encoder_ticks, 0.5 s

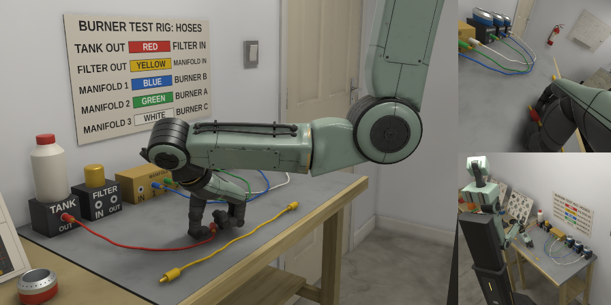R joints 1 0 92 -34 -112 130, 409 -131 -2, 10 -12 -99, -71 -71 2, 15, tips 22 32 129, 23 81 131, 8 52 89, -13 49 79. Torso joints 838. Base. Camera 304 675 383, 8 -96 -25, -100 -8 -2
2054,2049,3093,1657,776,3528,15,22,32,129,23,81,131,8,52,89,-13,49,79,838,0,0,2048

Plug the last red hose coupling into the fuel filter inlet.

2055,2052,3090,1659,773,3534,7,22,37,129,24,70,131,8,52,89,-13,49,79,838,0,0,2048
